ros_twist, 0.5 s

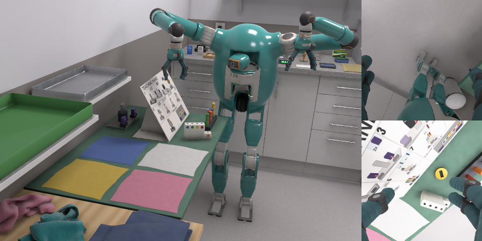R 463 -316 278, 1 -2 -100, -66 75 -2, 73, tips 0 -46 145, 12 45 147, -12 45 147. L 340 296 354, 0 0 -100, 50 -87 0, 126, tips 0 75 145, 12 -74 147, -12 -74 147. Base. Camera 2300 161 776, -91 -22 -36, -24 97 3

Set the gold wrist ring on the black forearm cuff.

right_twist: {linear: {x: 0.001, y: 0.130, z: -0.170}, angular: {x: 0.00, y: 0.01, z: 0.38}}
right_gripper: {position: 0.073}
right_thumb: {thumb_x: 0.000, thumb_y: 0.000, thumb_z: 0.000}
right_index: {index_x: 0.000, index_y: 0.000, index_z: 0.000}
right_middle: {middle_x: 0.000, middle_y: 0.000, middle_z: 0.000}
left_twist: {linear: {x: 0.000, y: 0.000, z: 0.000}, angular: {x: 0.00, y: 0.00, z: 0.00}}
left_gripper: {position: 0.126}
left_thumb: {thumb_x: 0.000, thumb_y: 0.000, thumb_z: 0.000}
left_index: {index_x: 0.000, index_y: 0.000, index_z: 0.000}
left_middle: {middle_x: 0.000, middle_y: 0.000, middle_z: 0.000}
cmd_vel: {linear: {x: 0.000, y: 0.000}, angular: {z: 0.000}}
